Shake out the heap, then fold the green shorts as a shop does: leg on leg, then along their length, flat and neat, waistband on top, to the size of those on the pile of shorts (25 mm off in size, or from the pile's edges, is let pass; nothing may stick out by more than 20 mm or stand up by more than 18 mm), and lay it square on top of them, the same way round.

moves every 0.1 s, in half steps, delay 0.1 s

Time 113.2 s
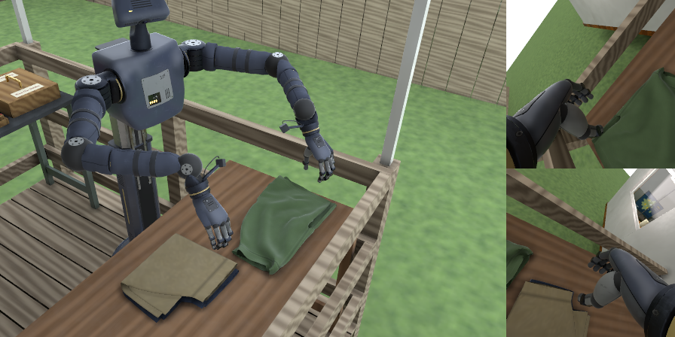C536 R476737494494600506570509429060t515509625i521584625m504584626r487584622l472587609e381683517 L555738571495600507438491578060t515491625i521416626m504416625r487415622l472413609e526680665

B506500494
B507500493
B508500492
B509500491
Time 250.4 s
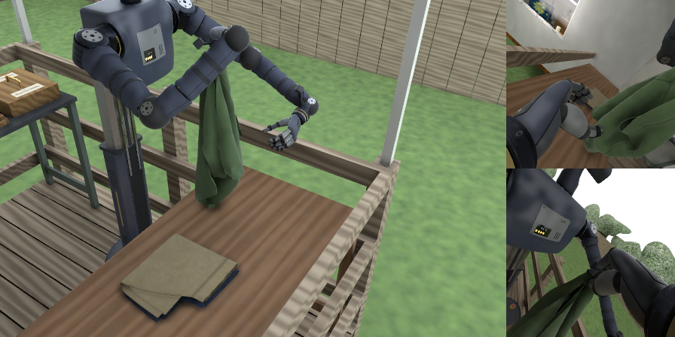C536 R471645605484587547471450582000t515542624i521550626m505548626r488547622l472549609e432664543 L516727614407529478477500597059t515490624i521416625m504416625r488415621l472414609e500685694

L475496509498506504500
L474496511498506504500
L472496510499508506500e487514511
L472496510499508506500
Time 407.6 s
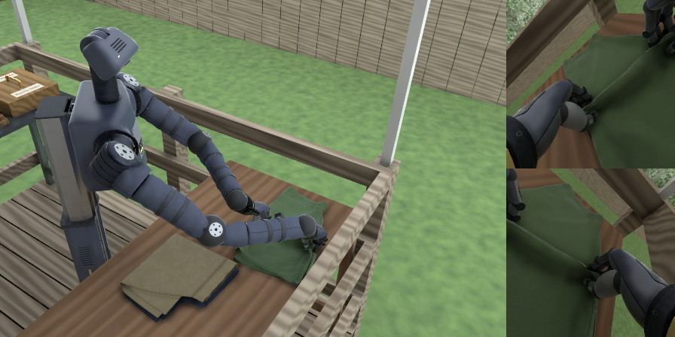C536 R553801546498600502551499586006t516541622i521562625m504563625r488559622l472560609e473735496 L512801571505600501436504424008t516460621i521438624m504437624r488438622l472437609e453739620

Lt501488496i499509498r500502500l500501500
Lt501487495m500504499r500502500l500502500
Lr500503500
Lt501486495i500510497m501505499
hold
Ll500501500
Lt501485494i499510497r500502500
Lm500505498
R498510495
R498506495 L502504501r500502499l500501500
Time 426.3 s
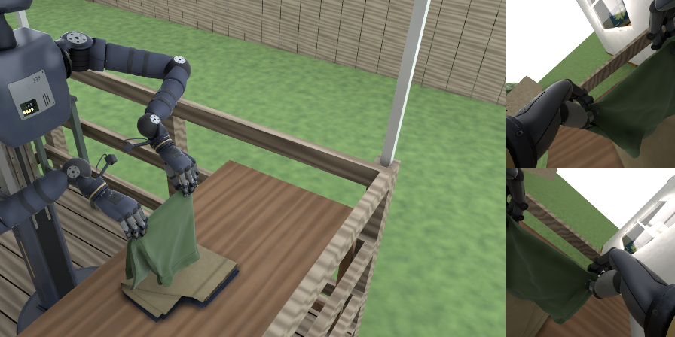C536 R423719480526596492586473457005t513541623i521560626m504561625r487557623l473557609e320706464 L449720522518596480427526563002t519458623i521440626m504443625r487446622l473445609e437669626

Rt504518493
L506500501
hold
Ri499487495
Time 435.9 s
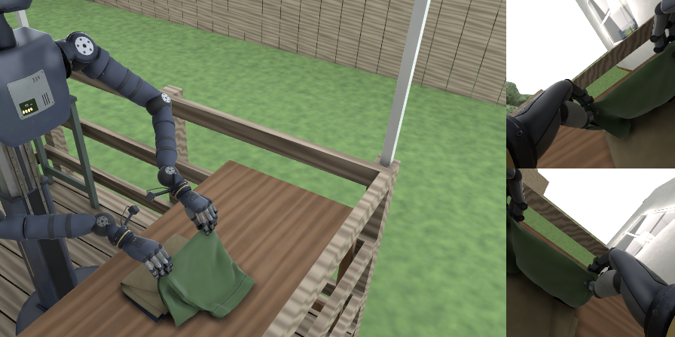C536 R436765487547586480577449461005t514541623i521560625m504560625r487557623l473556609e316725492 L463765528536586465435550556002t519458623i521440626m504442625r487446622l473445609e414706633

R469518520 L470518518496500495500
R471518517497500496500 L470518518
R473518517498500495500 L472518519497500496500
R474518520498500495500e475508514 L475518518497500496500e482512513
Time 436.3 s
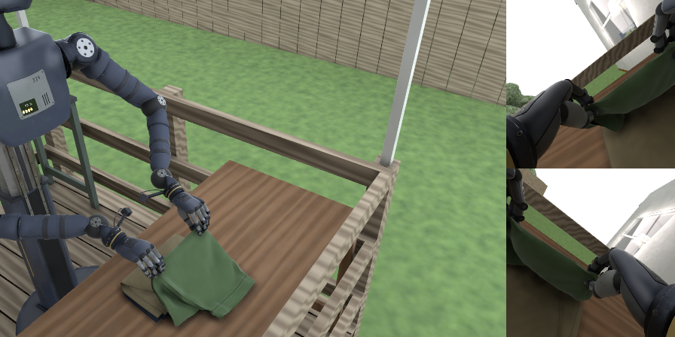C536 R430770491550584479575446462005t514541623i521560625m504560625r487557623l473556609e309727497 L457770532539584463436554555002t519458623i521440626m504442625r487446622l473445609e409710637

R475518518497500496500 L474518516496500498500e485510512
R475518514499500497500 L474516516496500498500
R476516515499500497500 L476516515497500496500
R476514515497500496500 L478516516497500496500
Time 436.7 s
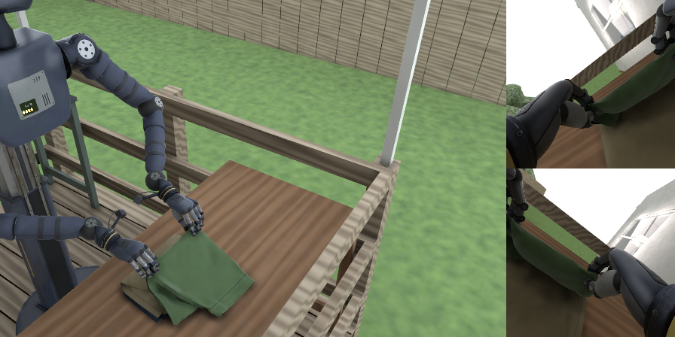C536 R425774494552583478574444463005t514541623i521560625m504560625r487557623l473556609e304729499 L451774535540583461437556554002t519458623i521440626m504442625r487446622l473445609e405712639

R476514515 L479514514
R480512512499500497500 L479512514499500497500
R482512513499500497500 L480512512499500497500
R483512511499500497500 L481512510496500498500
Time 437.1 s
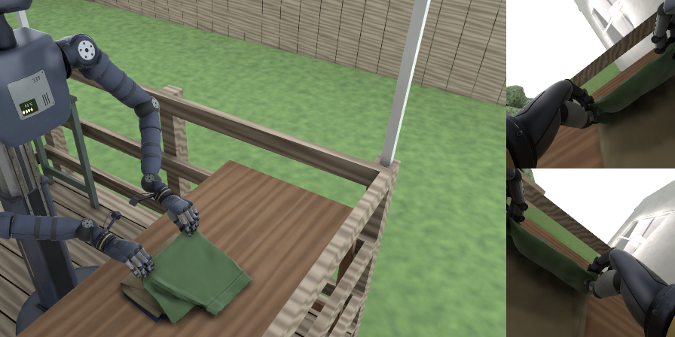C536 R421778497554581477573442463005t514541623i521560625m504560625r487557623l473556609e301730502 L447777538542581460438558553002t519458623i521440626m504442625r487446622l473445609e401714641

R483512511499500497500 L484512510
R484510510499500497500 L484510510499500497500
R486508509499500497500 L486508509
R487508507 L486510509
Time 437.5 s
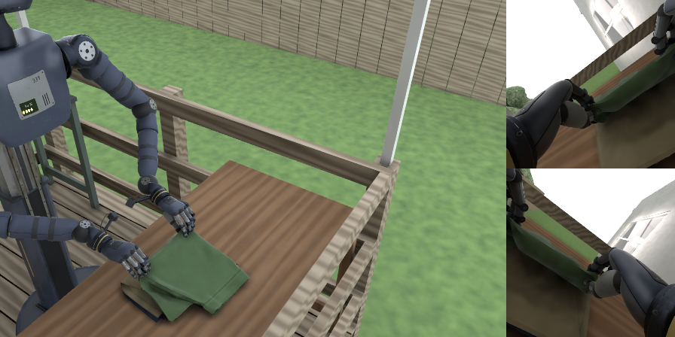C536 R417780499555580477571440464005t514541623i521560625m504560625r487557623l473556609e298730504 L444780540543580459439560552002t519458623i521440626m504442625r487446622l473445609e399716642

R488508505498500499500 L489508508498500499500
hold
hold
hold
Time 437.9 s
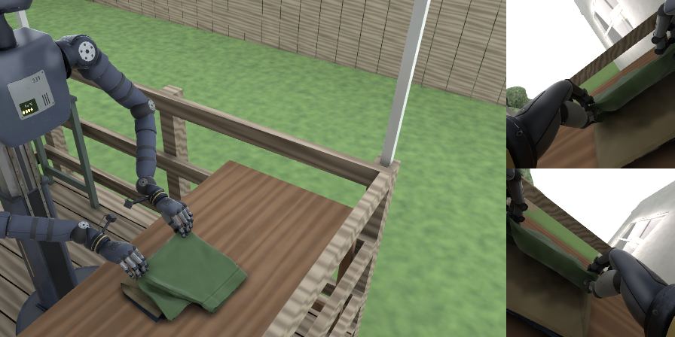C536 R416782500555580476571440464005t514541623i521560626m504560625r487557623l473556609e298730504 L443782541543580458439560552002t519458623i521440626m504442625r487446622l473445609e398716642

hold
R499496502
R496498503 L496498503
R494500503 L495500504
R494502503 L493502505
R493502505 L492502507
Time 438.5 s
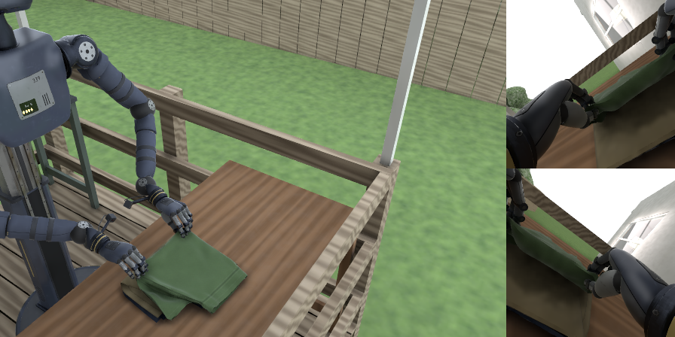C536 R415782501555580476571440464005t514541623i521560626m504560625r487557623l473556609e297730504 L442782542543580458439560552002t519458623i521440626m504442625r487446622l473445609e397716643

R492502507499500497500 L492504507
R492504507 L489504508498502499500
R490506506 L489504508
R490504506 L491504509499500497500
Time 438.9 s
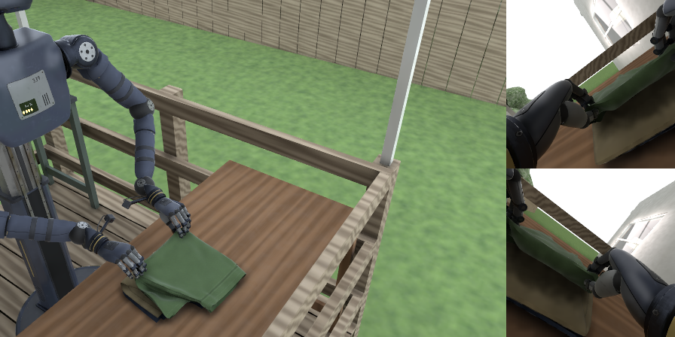C536 R414784502556579476570439464005t514541623i521560626m504560625r487557623l473556609e296730505 L440784543543579457440561552002t519458623i521440626m504442625r487446622l473445609e396716644

R489504508 L489504508
R489506508 L486506509
R491508509 L487508511
R491508509499500497500 L487508511498500499500
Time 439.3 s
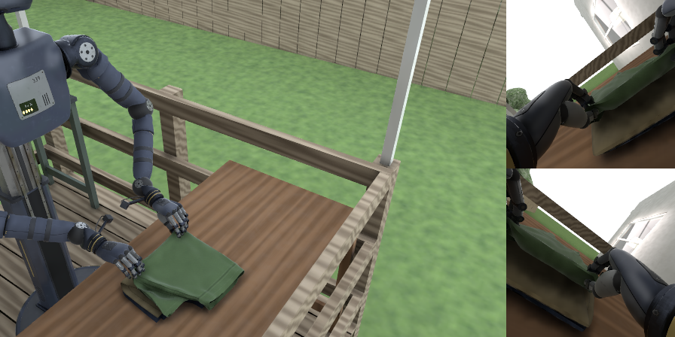C536 R412786503556579476570439464005t514541623i521560626m504560625r487557623l473556609e295730505 L437785545544579457441562552002t519458623i521440626m504442625r487446622l473445609e395717644

R491508509 L488508510
R489508508 L489508508
R489508508498500499500 L488508510
R490508506 L488508510499500497500e499500497
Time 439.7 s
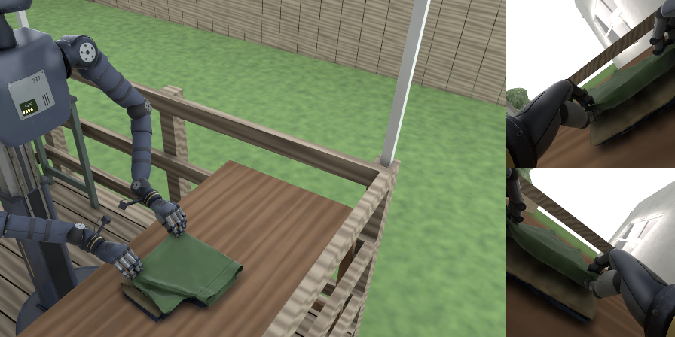C536 R410788505557578475570437465005t514541623i521560626m504560625r487557623l473556609e295730506 L435788547545578456441562551002t519458623i521440626m504442625r487446622l473445609e394717645

R492506507499500497500 L488508510
R491506509 L491506509
R492506507 L489506508
R490504506 L489504508498500499500
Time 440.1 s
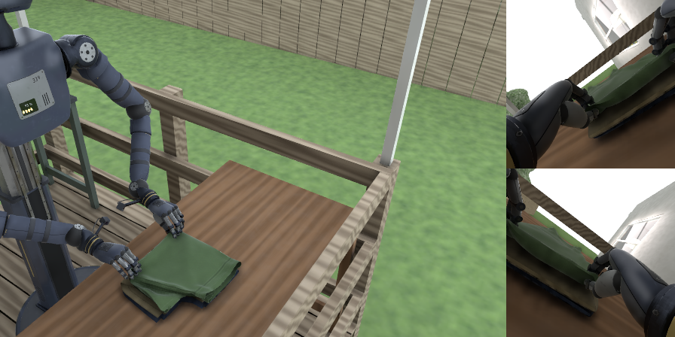C536 R408790507558577475569436465005t514541623i521560626m504560625r487557623l473556609e295730506 L433790549546577456442563551002t519458623i521440626m504442625r487446622l473445609e393717645

R493504505 L490504506
R493504505499500497500 L493504505
R495502504 L495504506
R495500504 L495502506
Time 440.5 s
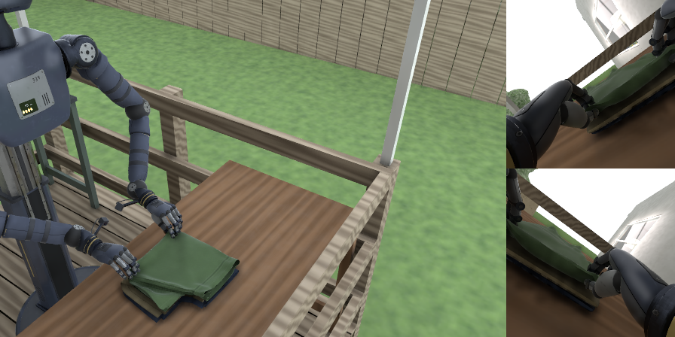C536 R406791508559576474568436465005t514541623i521560626m504560625r487557623l473556609e295730506 L431791550546577455442564550002t519458623i521440626m504442625r487446622l473445609e392718645

R496500503 L496500503
R497498501
hold
hold
hold
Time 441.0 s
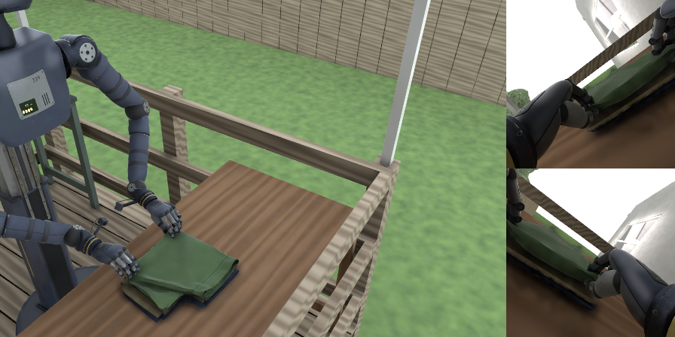C536 R406791508559576474568436465005t514541623i521560626m504560625r487557623l473556609e294730506 L431791550546577456442564551002t519458623i521440626m504442625r487446622l473445609e392718645

L499498502
R497498501
R496498503 L496500503498500499500
R494500503 L495500504
R494500503 L494500503
R491500504 L494502503
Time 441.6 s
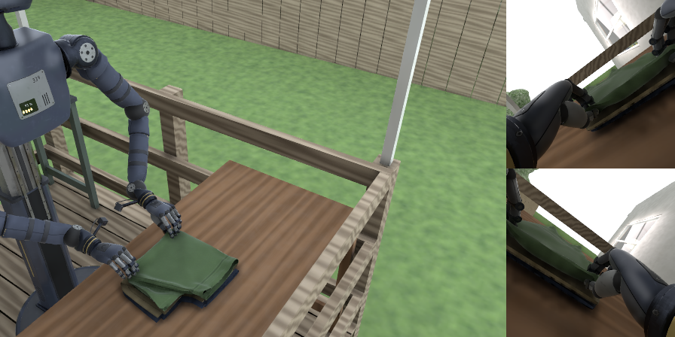C536 R405792508559576474568436465005t514541623i521561626m504560625r487557623l473556609e294730507 L431791550546576455442565550002t519458623i521440626m504442625r487446622l473445609e392718645

R491500504 L493502505
R491500504 L493500505
R494500503499502502500 L494500503
hold
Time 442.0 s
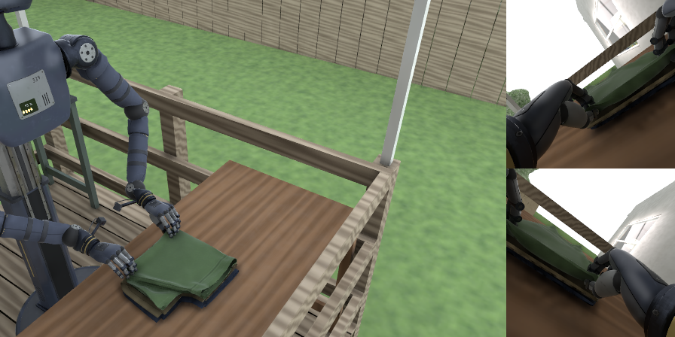C536 R404792509559576474568436466005t514541623i521561626m504560625r487557623l473556609e293730507 L429792551546576455442565550002t519458623i521440626m504442625r487446622l473445609e391718646

R497498501500500500500
R498498499
hold
hold
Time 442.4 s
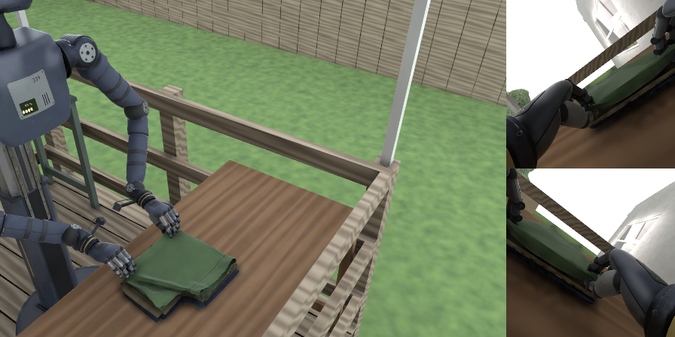C536 R403792509559577474568436465005t514541623i521561626m504560625r487557623l473556609e293730507 L429792551546576455442565550002t519458623i521440626m504442625r487446622l473445609e391718646

Rt503516494i499488496m500494498r500498499l500501500 Lt498485494i499513496m500505498
R500496500t502506498i500493498m500497499r500501499l500504501 Lt497495498i500507498m500501499r500497499l499496500
Rt501495501i500499500m500501500r500505499l500508500 Lt496507501i500500499m500497500r500493499l499492500
Rt501491502i500501500m500502500r500506499l500508500 Lt496510501i500498499m500496500r501492499l499491500
Rt501491501i500502499l500505500 L500496500t496510501i500497499m500496500r501493500l500494500
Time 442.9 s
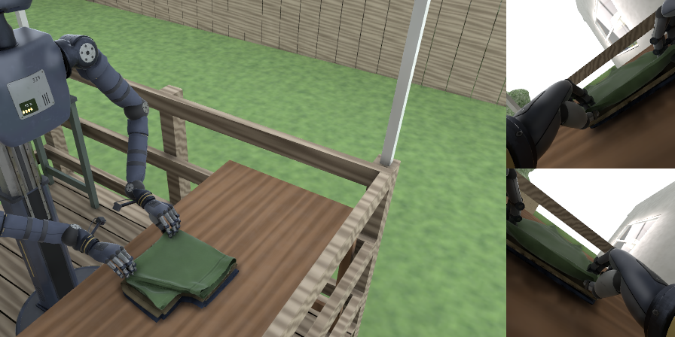C536 R403792509559577474568436465011t515536624i521561626m504562626r487561622l473563609e292730507 L429792551546576455442564550010t517464624i521439625m504439625r487440621l472438609e391718646

Rt501493500 Lt497508500r500497500
Rt500498500i500501500 Lt499503500i500499500
Lt500499500
R500496500t500499500i500503500m500503499r500503500l500503500 Lt501501500i500498500m500497500r500497500l500497500
Rm500503500 L500496500
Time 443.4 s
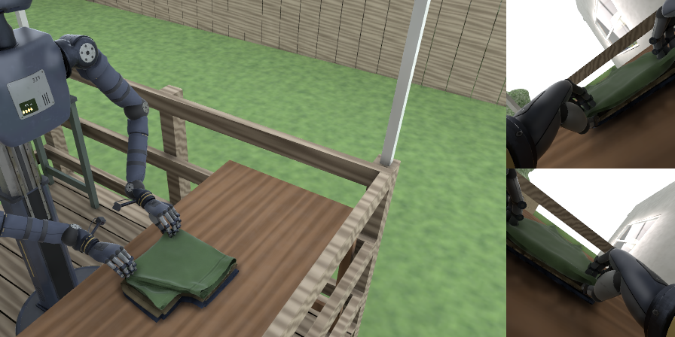C536 R403792509559577474568436465018t515530625i521563625m504563626r487563622l473565609e292730507 L429792551546576455442564550018t514470624i521437625m504437625r487437621l472436609e391718646

Ri500502500 Lr500498500l500497500
Rt500499500
R500496500t500496500i500503500m500503500r500503500l500503500 Lt500503500i500496500m500497500r500497500l500496500
Ri500503500 L500496500
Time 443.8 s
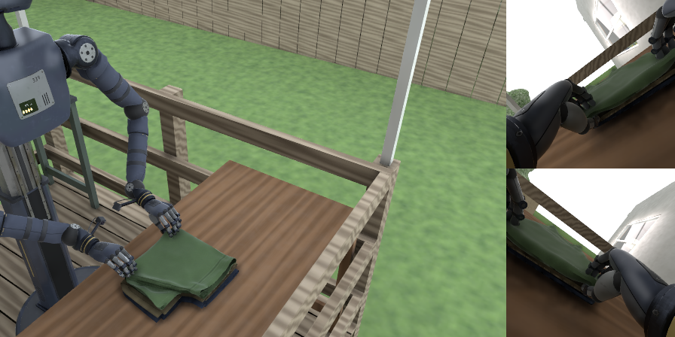C536 R403792509559577474568436465023t515528624i521566625m504566626r487566622l472568609e292730507 L429792551546576455442565550023t515472624i521435625m504434625r487434621l472432609e391718646

hold
Rt500499500
R497496501t500497500i500503500m500503500r500503500l500504500 L499496502t500504500i500497500m500497500r500497500l500497500
R497494501 L499494502
R497494501t500495500i500506500m500506500r500506500l500506500 L499494502t500506500i500495500m500494500r500495500l500495500
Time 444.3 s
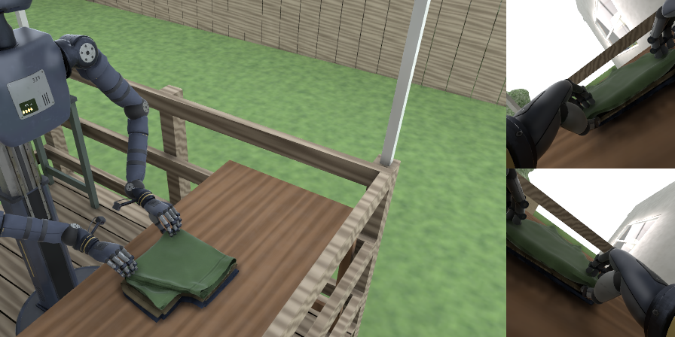C536 R403791509559577474568436465030t515524624i521569625m504570625r487570622l472572609e292730507 L429791551546576455442564550031t515476624i521430625m504430625r487430622l472428609e391718646

Rt500496500 Lr500496500
R497496501t500495500i500505500m500505500r500505500l500504500 L497496501t500505500i500495500m500495500r500495500l500495500
R496494503 L495494502
R493494505t500497500i500503500m500503500r500503500l500503500 L493494505t500503500i500497500m500498500r500497500l500497500
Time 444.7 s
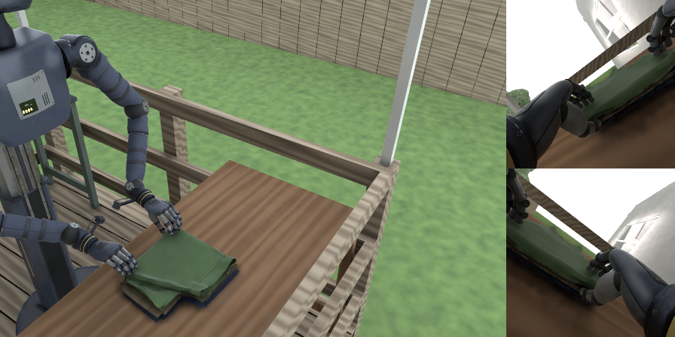C536 R403791510559577474568436465041t515519624i521575625m504575625r487576622l472578609e291730507 L428791552546576455442564550042t515481624i521425625m504424625r487424622l472422609e391718647

R489496508t500498500 L490496506
R486496509m500501500 L487496507
R486496509 L485496508
R484494510 L483496511
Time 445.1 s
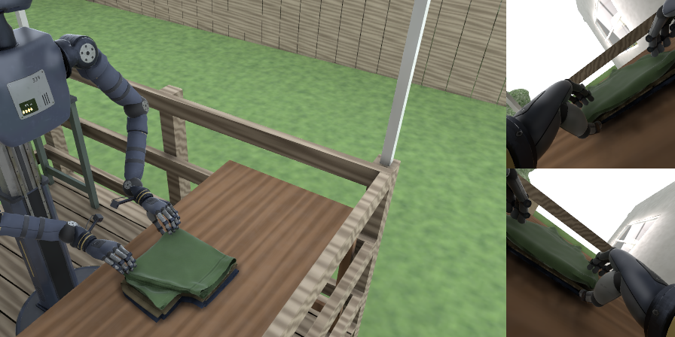C536 R400790511559577474568436465046t515517624i521577625m504578626r487578622l472580609e288730508 L426790553546576455442565550045t515483624i521423625m504423625r487422622l472420609e390717649

R483494511 L483494511
R481492510 L482492513
R482490513 L480490512
R482488513 L480488512
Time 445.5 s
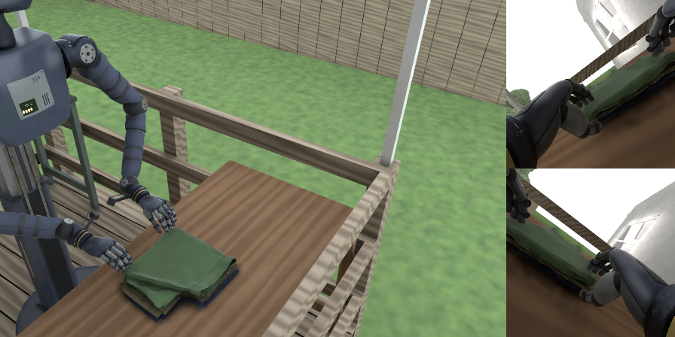C536 R396789514559577474568436465046t515517624i521577625m504578626r487578622l472580609e285729508 L422789556546576455442564550045t515483624i521423625m504423625r487422622l472420609e388716652

R483486511 L484486510
R485484508 L486484509
R488484505 L489482508
R493484505 L493484505
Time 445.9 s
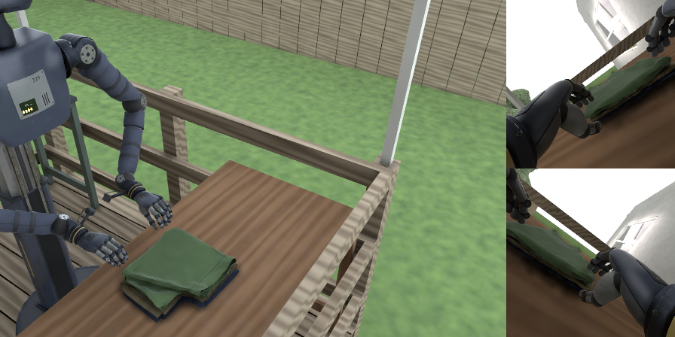C536 R393786516559577474569436465046t515517624i521577625m504578626r487578622l472580609e281729509 L419786558546576455442564550045t515483624i521423625m504423625r487422622l472420609e388715655

R495486504 L495488502
R496492503 L496490503
hold
hold
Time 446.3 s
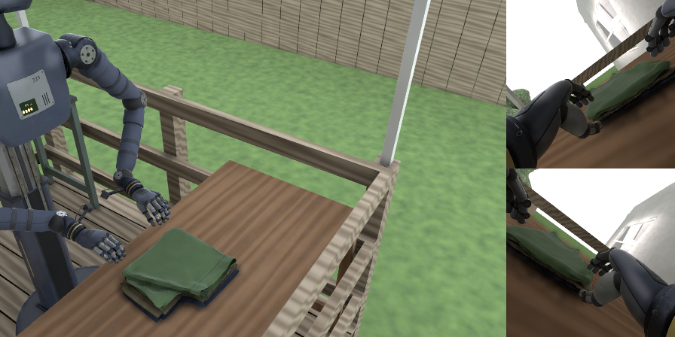C536 R392784517559577474568436465046t515517624i521577625m504578626r487578622l472580609e279729509 L418784559546576455442565550045t515483624i521423625m504423625r487422622l472420609e388714656

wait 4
R503498499
hold
R500498500
hold
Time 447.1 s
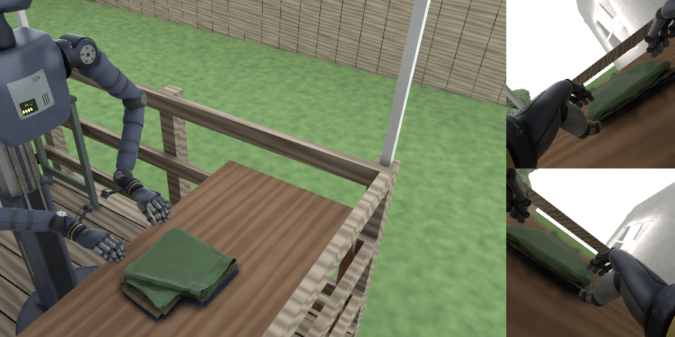C536 R392784517559577474568436465046t515517624i521577625m504578626r487578622l472580609e280729509 L418784559546576455442565550045t515483624i521423625m504423625r487422622l472420609e388714656

Li500499501
Lt516493501i501489500m500495501r500499500
Lt541474494i502472497m500479503r499488501l499496499
Lt552452478i504447481m500455498r498464497l496488497
Lt538436461i504451477m501440485r496445484l491472489
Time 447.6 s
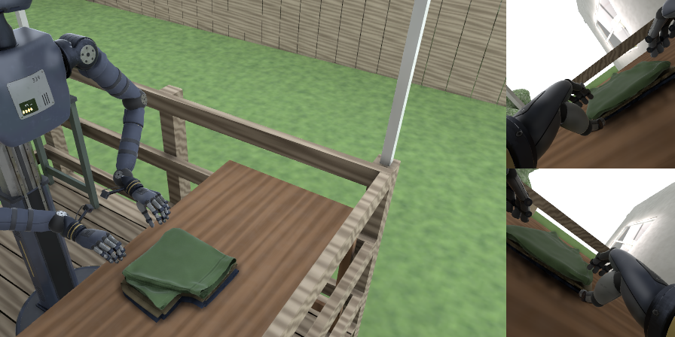C536 R392784517559577474568436465046t515517624i521577625m504578626r487578622l472580609e280729509 L418784559546576455442565550048t543470623i522403624m503410628r487415622l472418609e388714656

Lt502435454i504465477m501452480r497452480l490464480
Lt485456468i502484486r498475485l493474484
Lt485478484i501493493m500489491r499490492l497488490
Lt494494496m500492492r499493493l499496495
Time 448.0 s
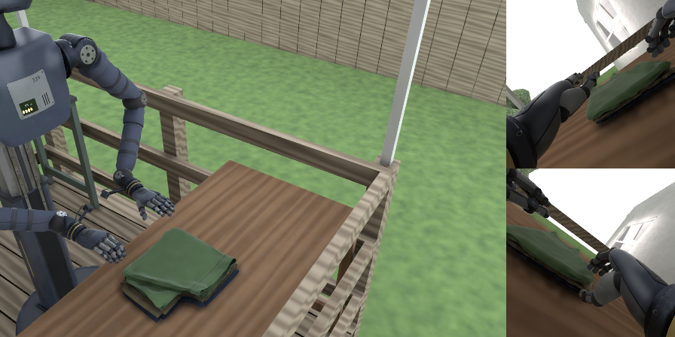C536 R392784517559577474568436465046t515517624i521577625m504578626r487578622l472580609e280729509 L418784559546576455442565550028t560399576i527358599m504354609r483362604l461381591e388714656

Lt498499500m500494494
Rt516506501i500511500m500504501 Ll499496496
Rt542528493i502533495m500518502r500511501l499504499
Rt552550477i504554482m500550495r498534498l496512497 Lr500499499
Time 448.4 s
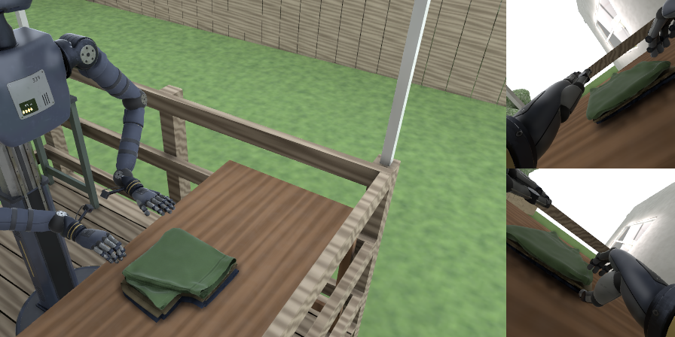C536 R392784517559577474568436465048t523519625i521584625m504580626r487578622l472580609e280729509 L418784559546576455442565550030t556396574i527357597m504347602r482356598l460378586e388714656

Rt537565460i505548477m500566479r496552487l491529488 Ll500499499
Rt505562455m500552476r496552476l490535481 Ll500499498
Rt486542470i501511490m500526482
Rt484522484i501508492m500510491l497512489
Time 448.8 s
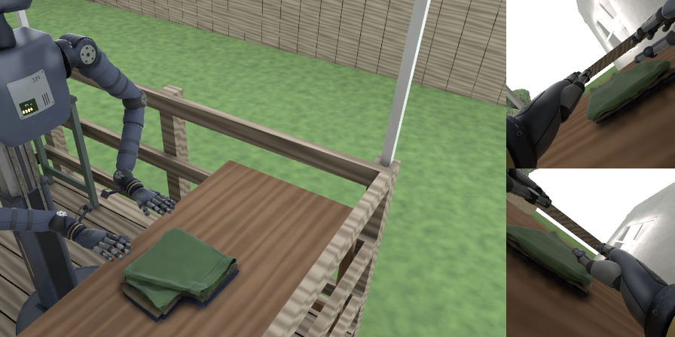C536 R392784517559577474568436465036t569591582i526637603m504647608r483636606l463613595e280729509 L418784559546576455442565550030t556396574i527357597m504347602r482355597l460377585e388714656

Rt492506497r500505495l499505494 Ll500499499
R501498498t496501501l499504495 L501498498
R506498497t498500501 L506498497
R513498493501498503500 L514498494502500501500l499499498
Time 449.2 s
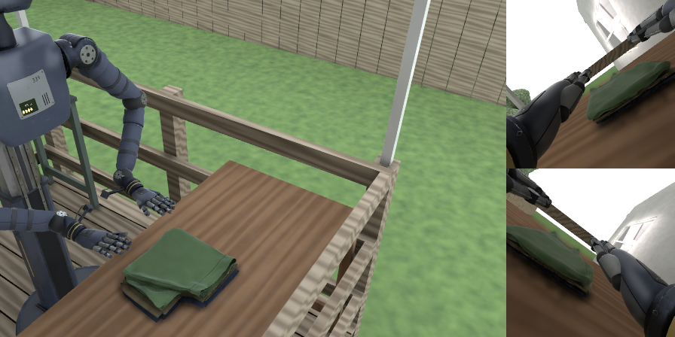C536 R392784516559577474568436465030t556603575i527643597m504654602r483645598l461622586e280729509 L418784558546576455442565550030t556396574i527357597m504347602r482355597l460377585e388714656

R519498490503498504500 L520498492504500502500
R522496489503498504500 L523498490504500502500
R524498488500498504500 L526498489504502502500l500499499
R525498486500498504500 L527498487504502505500
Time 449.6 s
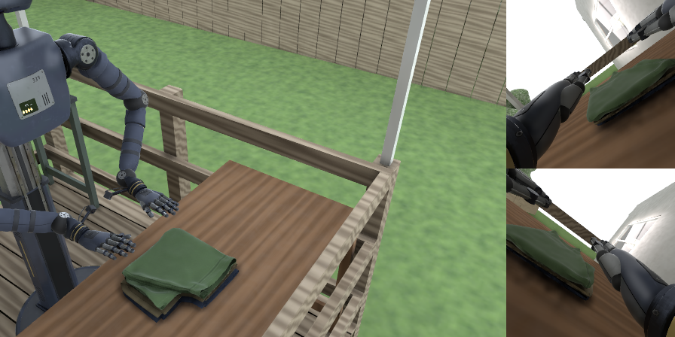C536 R396784514557578476571438466030t555604575i527643597m504654602r483645598l460623585e283729508 L422784557545578457442563551030t556396574i527357597m504347602r482355597l460378587e390714655

R528500485502498505500 L530500486504502505500l500498498
R531500484503496506500 L532500485504502505500l500498498e523496487
R533500481501496507500 L534500486506502505500
R533500481501498507500 L538500484507502504500
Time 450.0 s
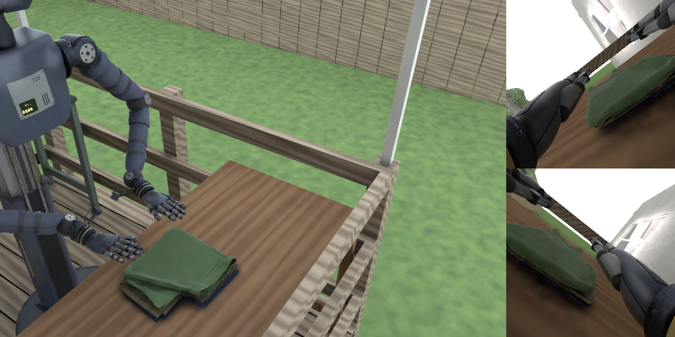C536 R403785511554581478574442466030t555604575i527643597m504654602r483645598l460623585e288730507 L429785554542581459440559555030t556396574i527357597m504347602r482355597l460376584e394713652

R537502481503498506500 L540502485504502505500
R537502481503496506500 L541504483504502505500l500501500
R538502479503496508500 L541504481506502505500
R540504480503496508500 L541504481506502505500l500501501
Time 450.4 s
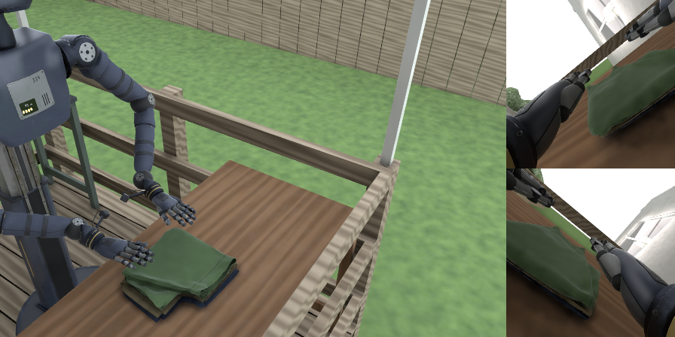C536 R411786507550584480578446467030t555604575i527643597m504654602r483645598l460623585e295730505 L438786550538584462439554558030t556396574i527357597m504347602r482355597l460377584e398713648

R540506480503496508500 L541504481506502505500
R541504478503496508500 L544504480507502504500
R542504479503496508500 L546504481509502505500
R541506481503496508500 L544506480508502506500e530492468
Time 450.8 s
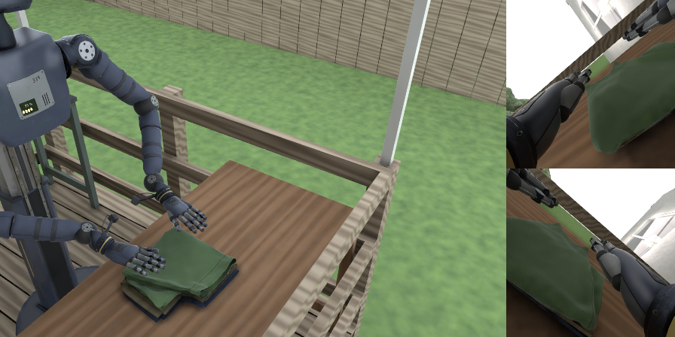C536 R420788502545588483582452469030t555604575i527643597m504654602r483645598l460623585e305729502 L447788546535587466438549562030t556396574i527357597m504347602r482355597l460377585e403713642

R543506482503496508500 L544506480506504505500
R546508481503496508500 L546508481506504505500
R547510479503498508500e559484486 L549508480506502505500
R548510482503498506500e562480489 L550510478506502505500
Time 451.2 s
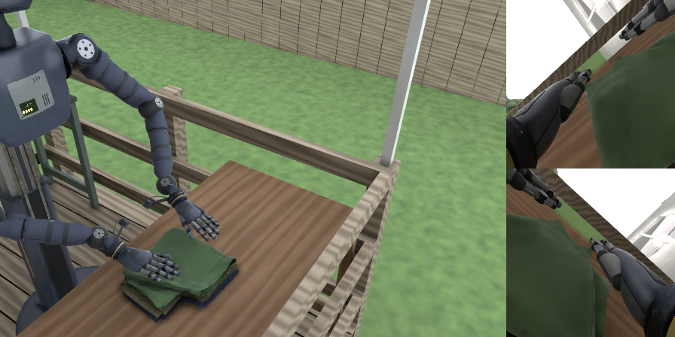C536 R429790498540591486586458470030t555604575i527643597m504654602r483645598l460623585e317727499 L457790542530590469438543566030t556396574i527357597m504347602r482355597l460377585e408711635

R546510486502496505500 L546510481504504505500
R540512487501496507500 L541512483504504505500
R532512490503498508500 L534514486506502505500
R526514493503498506500 L529512488504502505500
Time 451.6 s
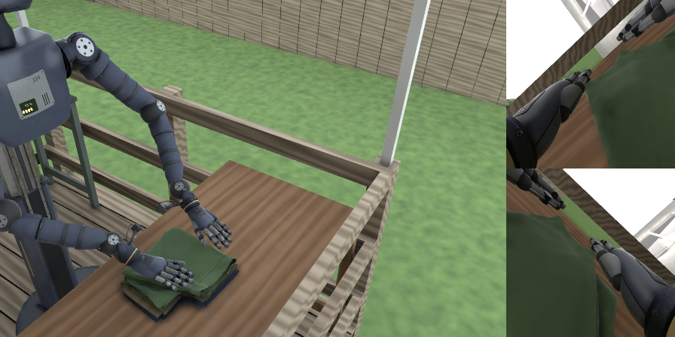C536 R439794495535593489588463472030t555604575i527643597m504654602r483645598l460623585e329722499 L467794538525593472438538569030t556396574i527357597m504347602r482355597l460377585e411711625

R517516493 L521514491504502502500
R512516495501498503500 L511516492
R506516497 L505516496502500501500
R504516497 L505514496500500500500
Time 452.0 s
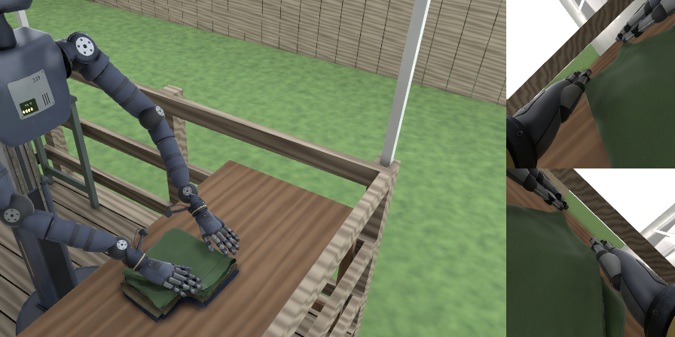C536 R443798494533594490590466473030t555604575i527643597m504654602r483645598l460623585e336720502 L471798536523594474438535570030t556396574i527357597m504347602r482355597l460377585e409714618

R502516501e521492516 L507512495
R503516499e526488511 L510514498501500498500
R501518498 L504520502
R500522504 L497526505500498500500
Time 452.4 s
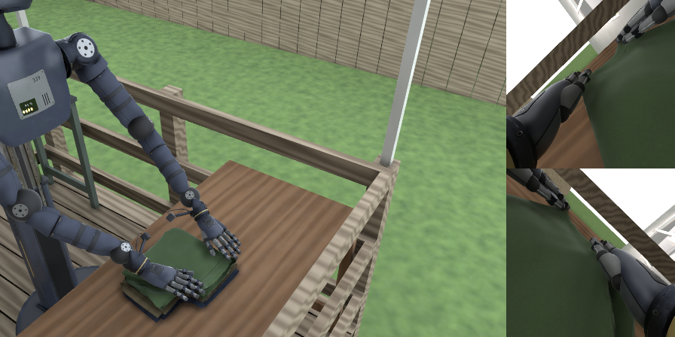C536 R443802494533594490590466473030t555604575i527643597m504654602r483645598l460623585e342718505 L473801535523594474439535571030t556396574i527357597m504347602r482355597l460377585e398721608

R500520504 L495524504
R501508498 L500512500
L500502500500500500500
hold
